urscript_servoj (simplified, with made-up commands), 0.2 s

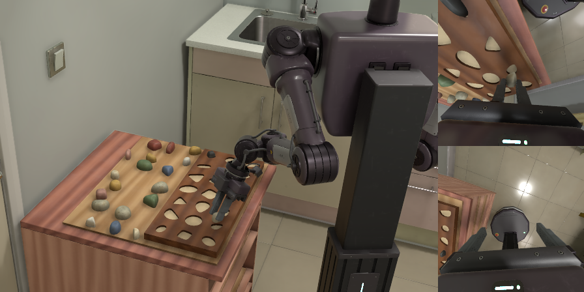R joints -1 1 -31 115 0 -114 31, 373 -45 983, 0 0 -100, 0 -100 0, 110. L joints -58 -9 3 129 69 -62 45, 63 367 879, -20 37 -91, -88 -48 0, 21. Torso joints 867. Base. Camera -1308 551 1915, 85 -11 -51, -10 -99 5
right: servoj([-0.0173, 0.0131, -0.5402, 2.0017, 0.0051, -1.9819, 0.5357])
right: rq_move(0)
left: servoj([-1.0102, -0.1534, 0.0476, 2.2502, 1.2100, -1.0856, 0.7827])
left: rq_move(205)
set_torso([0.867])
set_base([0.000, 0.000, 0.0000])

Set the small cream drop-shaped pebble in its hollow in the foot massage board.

right: servoj([-0.0183, 0.0135, -0.5398, 2.0009, 0.0051, -1.9795, 0.5353])
left: servoj([-1.0025, -0.1479, 0.0485, 2.2433, 1.2193, -1.0954, 0.7843])
left: rq_move(219)
set_torso([0.868])
set_base([0.000, 0.000, 0.0001])
